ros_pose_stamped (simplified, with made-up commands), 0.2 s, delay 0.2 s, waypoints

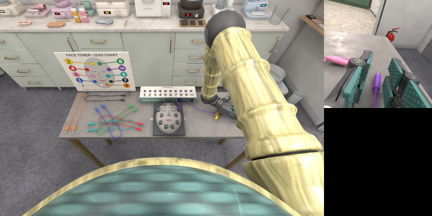R 635 -475 43, -37 -87 -33, -92 39 1, 27. Base. Camera 124 0 808, 60 0 -80, 0 -100 0
pose: {position: {x: 0.6351, y: -0.4746, z: 0.0430}, orientation: {x: 0.451, y: -0.678, z: 0.318, w: 0.486}}
gripper: {position: 0.0271}
base: {forward: 0.0000, left: 0.0000, turn_left: 0.000}

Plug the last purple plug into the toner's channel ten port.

pose: {position: {x: 0.6261, y: -0.4779, z: 0.0301}, orientation: {x: 0.451, y: -0.679, z: 0.318, w: 0.485}}
gripper: {position: 0.0260}
base: {forward: -0.0003, left: 0.0000, turn_left: 0.000}
